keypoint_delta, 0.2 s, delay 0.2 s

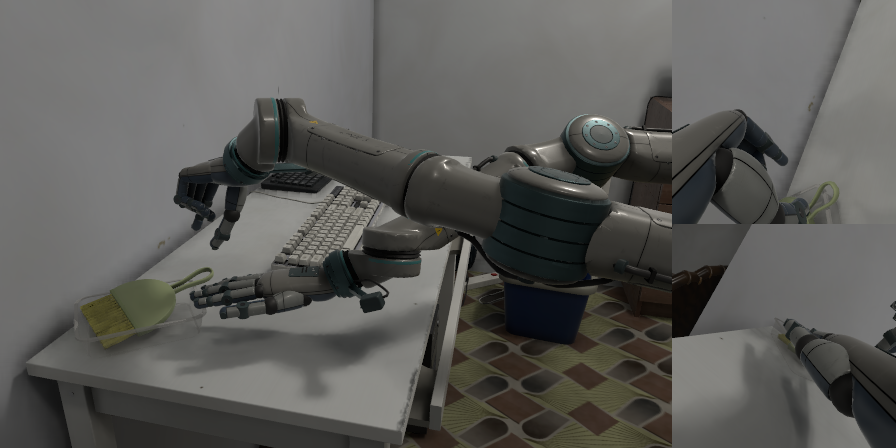R -111 433 672, -45 89 -8, -89 -44 6, 26, tips 55 104 74, 26 140 93, 4 150 97, -18 141 93, -40 121 80. L -192 313 783, -34 94 -3, 63 21 -75, 21, tips 15 -20 122, 15 -75 123, 6 -37 87, -9 -31 79, -18 -32 71. Camera 434, 0 36 93, 100 1 0

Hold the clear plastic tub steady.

R500500500505502500497498501i500500500m500500500r500500500l500500500 L500523500500499501500499501t500500500i500499500m500500500r500500499l501500500
